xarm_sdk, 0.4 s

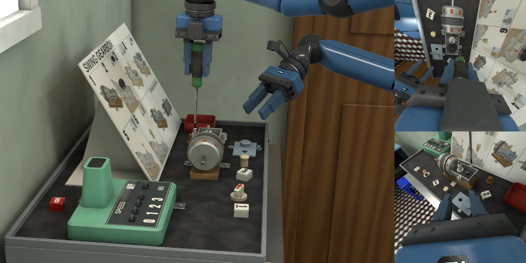R 555 -149 100, 53 65 -54, 78 -63 0, 42. L 683 -64 212, 3 -1 -100, 100 -3 3, 30. Base. Camera 428 1333 596, 17 -92 -35, -98 -18 2
right.set_servo_cartesian([555.0, -148.8, 99.8, 180.0, -57.2, 51.1])
right.set_gripper_position(375)
left.set_servo_cartesian([683.5, -63.5, 212.0, 178.4, 0.4, 88.2])
left.set_gripper_position(269)
base.move(0.0, 0.0, 0.0)

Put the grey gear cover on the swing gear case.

right.set_servo_cartesian([555.2, -148.7, 99.5, 180.0, -57.2, 51.1])
left.set_servo_cartesian([684.9, -63.6, 217.2, 178.7, -0.1, 84.1])
left.set_gripper_position(0)
base.move(-0.1, 0.1, 0.0)
